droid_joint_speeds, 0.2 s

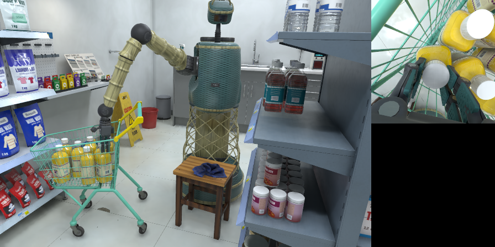R joints 119 22 -28 98 -139 19 -13, 616 -645 577, 4 -6 -100, -85 -53 0, 39. Torso joints 489. Base. Camera 2031 -22 1195, -95 -9 -29, -10 99 2

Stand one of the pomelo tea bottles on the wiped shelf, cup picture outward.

[0.30, -0.14, -0.19, 0.16, -0.12, 0.18, 0.10, 0.73, 0.003, 0.000, 0.000, 0.00]
